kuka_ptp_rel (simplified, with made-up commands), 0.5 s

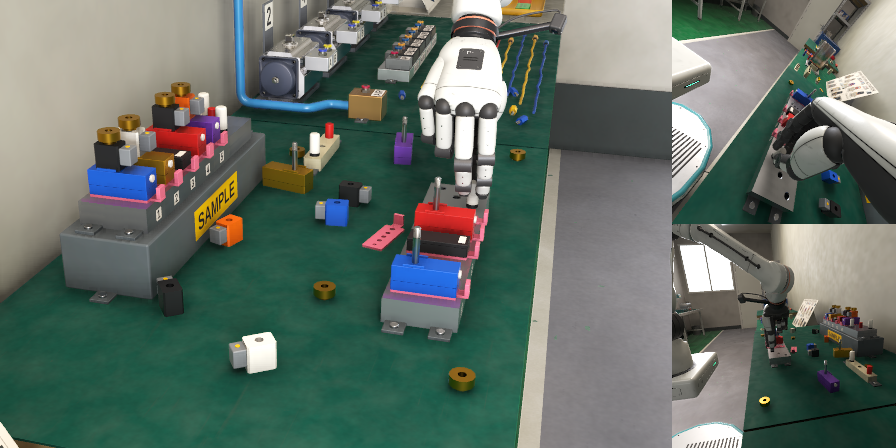R joints 17 11 115 13 90 -152, 469 10 69, -3 6 -100, -2 100 6, 5, tips 21 53 176, 34 78 179, 9 81 178, -14 61 79, -31 60 72. Torso joints 396. Base. Camera 350 1157 517, 24 -88 -41, -96 -27 2

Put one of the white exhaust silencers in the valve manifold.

GRIP(13.8)
SET_thumb({thumb_x -0.1, thumb_y -7.7, thumb_z 1.2})
SET_index({index_x -0.4, index_y 8.4, index_z 1.5})
SET_middle({middle_x 0.1, middle_y 7.4, middle_z 1.6})
